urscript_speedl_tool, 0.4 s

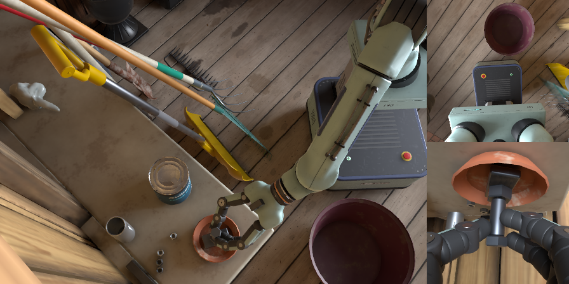R 11 983 164, -73 57 -37, 45 -1 -90, 12, tips 0 -19 176, 15 11 175, -15 20 178. L 732 707 266, 0 100 0, -100 0 -4, 152, tips 0 92 177, 15 -91 178, -15 -91 178. Camera 1990, -1 93 38, 100 1 0

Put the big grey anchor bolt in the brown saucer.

speedl(in_tool([0.000, 0.000, 0.000, 0.00, 0.00, 0.00]), a=5) # right
rq_move(230) # right
set_thumb([0.000, -0.020, 0.005]) # right
set_index([0.000, 0.013, 0.004]) # right
set_middle([0.000, 0.021, 0.006]) # right
speedl(in_tool([0.000, 0.000, 0.000, 0.00, 0.00, 0.00]), a=5) # left
rq_move(0) # left
set_thumb([0.000, 0.000, 0.000]) # left
set_index([0.000, 0.000, 0.000]) # left
set_middle([0.000, 0.000, 0.000]) # left
